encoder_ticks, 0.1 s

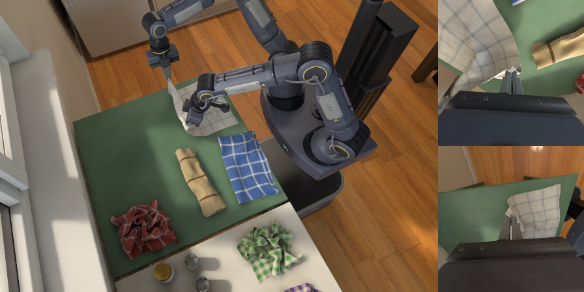R joints 41 29 47 78 -36 82 -79, 498 -345 937, 2 9 -100, -100 7 -1, 3. L joints -61 49 -33 81 11 46 -6, 503 -125 913, 30 -21 -93, 57 82 0, 2. Torso joints 404. Base. Camera 651 490 1867, -19 -44 -88, -90 44 -3
2518,2378,2580,2939,1638,2977,1145,3,1359,2601,1671,2970,2170,2571,1985,2,404,0,0,2048

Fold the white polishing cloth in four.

2584,2336,2618,3008,1655,2918,1132,6,1321,2586,1648,3009,2180,2558,1989,0,404,0,0,2048
